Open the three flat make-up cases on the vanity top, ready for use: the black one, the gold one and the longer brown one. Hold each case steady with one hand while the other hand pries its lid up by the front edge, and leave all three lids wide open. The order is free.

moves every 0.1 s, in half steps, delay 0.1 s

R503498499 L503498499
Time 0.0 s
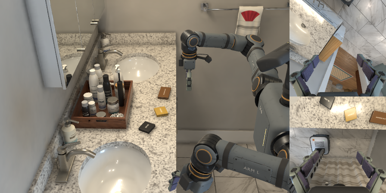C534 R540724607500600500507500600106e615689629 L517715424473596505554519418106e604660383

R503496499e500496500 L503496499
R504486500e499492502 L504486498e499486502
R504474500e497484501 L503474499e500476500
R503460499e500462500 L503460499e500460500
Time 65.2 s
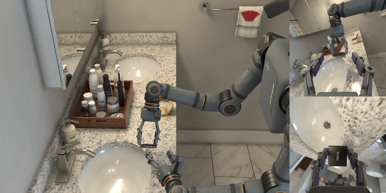C534 R491754541484588455595527519059e579721561 L501745513472496596587540527084e597729452

R540442421479478518500
R540446433485486512500
R535456449
R522472469
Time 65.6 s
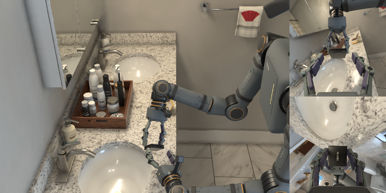C534 R497744527481579442587541527059e586724554 L502745513472496596587540527084e597729452

R512486484
hold
hold
hold
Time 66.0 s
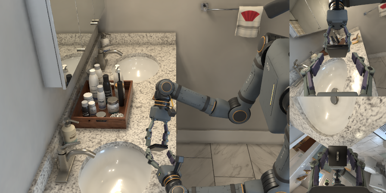C534 R499742524482578441587541527059e586724552 L501745513472496596587540527084e596729452

hold
L503498499500500500466
hold
hold
hold
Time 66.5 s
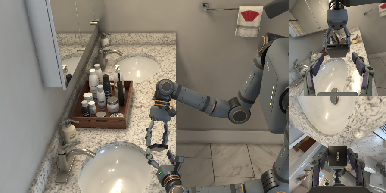C534 R499742524482578441587541527059e586724552 L501745513472496596587540527079e597729452

hold
hold
hold
hold
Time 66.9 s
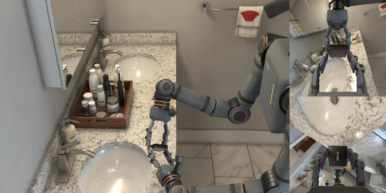C534 R499742524482578441587541527059e586724552 L501745513472496596587540527059e596729452

R503498502498504503500
R505496503492512509500
R507496507486520515500
R509496508481526519500
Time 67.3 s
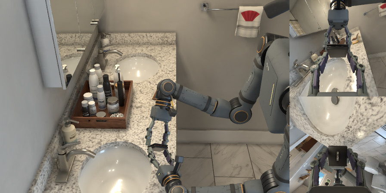C534 R499742525477576440587544523059e588725553 L501745513472496596587540527059e596729452

R510496511480528520500
R511496509479528522500
R511498509479528522500
R511498509479530522500
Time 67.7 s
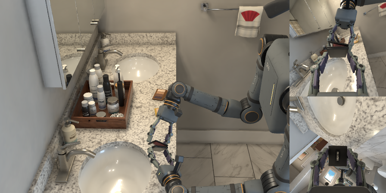C534 R501741527456563436582557500059e604729558 L501745513472496596587541527059e596729451

R512498507480530520500
R512498507480530520500 L503496499502500501500
R512500507480528520500
R510500506481526519500 L503498499
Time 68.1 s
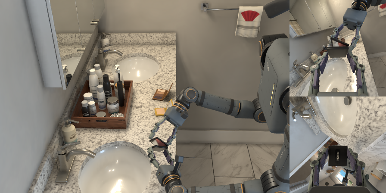C534 R502741528440551438574565481059e615729558 L501745513473496596587541526059e596729451

R508500505486520515517
hold
hold
hold
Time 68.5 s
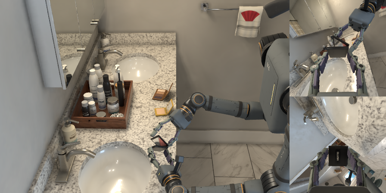C534 R504741529430541442566569469064e624729557 L502745513473496596587541527059e596729451

hold
hold
R502500497504496498500
R500502493511486490500
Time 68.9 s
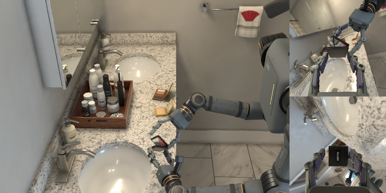C534 R503742529430541442566568469076e624729557 L501745513472496596587541527059e596729451

R496502491515478484500
R493504489519474481500
R496504491517474480500
R504506493514476485500
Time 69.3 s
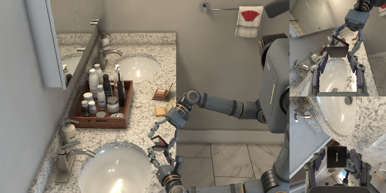C534 R503742527441552438574564483076e617729558 L501745513472496596587541527059e596729451

R517504503505482492500
R528500515494490498500
R536498525486496503500
R541498528481498507500
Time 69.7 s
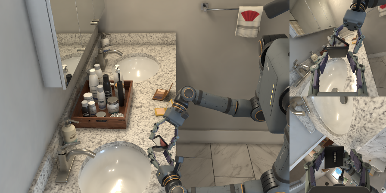C534 R505743528449555434579561491076e612729561 L501745513473496596587541527059e596729451

R542502527479498508500
R544506521477498509500
R534504517484496506460
R518496513492494502460
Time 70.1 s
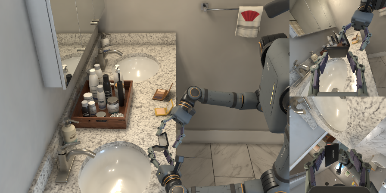C534 R512744532448545427576563485076e621727574 L501745513473496596587541527059e596729451

R504488509499492497460
hold
R499494502501498498461
hold
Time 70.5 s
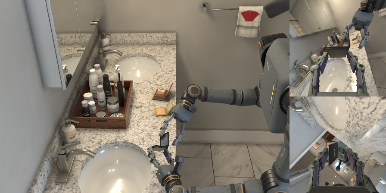C534 R513743534451544425577563487051e622725579 L501745513472496596587541527059e596729451

R503498499500500500460
R503498499502500501469
R503498499
hold
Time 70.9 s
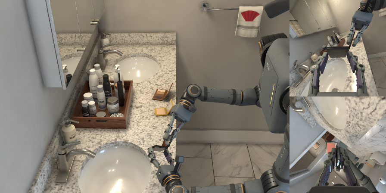C534 R513743534451544425577563487005e622725579 L502745513472495596587541527059e596729451

R503498499500500500500
hold
R503498499
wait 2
L501498498500500500525
hold
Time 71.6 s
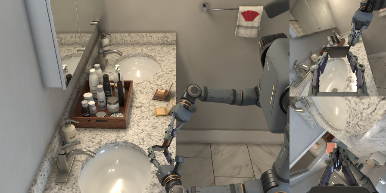C534 R513743534451544425577563487004e622725579 L501745513472496596587541527059e596729452

hold
hold
hold
hold
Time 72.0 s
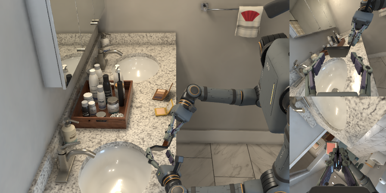C534 R513743534451544425577563487004e622725579 L501745513473496596587541527084e596729451

R497506505
R487520520497502501500
R477536533503504499500
R471550543512506496500
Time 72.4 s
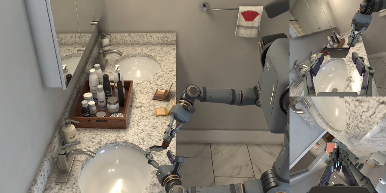C534 R511745536451544425577563486004e621725580 L501745513472496596587541527084e596729451

R472554544523506491500
R476552542533508485500
R481544538538510481500
R484534537541514481500
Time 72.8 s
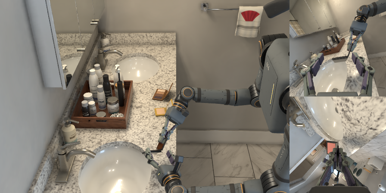C534 R506754544451556433580559492004e616725580 L501745513472496596587541527084e596729451

R483526541541518481500
R484518547540520482500
R484510551537524483500
R486504555536526485500 L503498499
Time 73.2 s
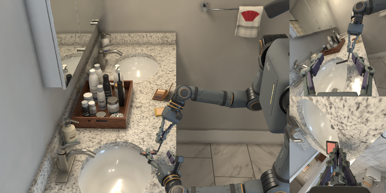C534 R503759551453575453586551496004e611726576 L501745513472496596587541527084e596729451

R487498558535530486500
R490494560534532488500
R490486560531534489500
R495482561531534489500
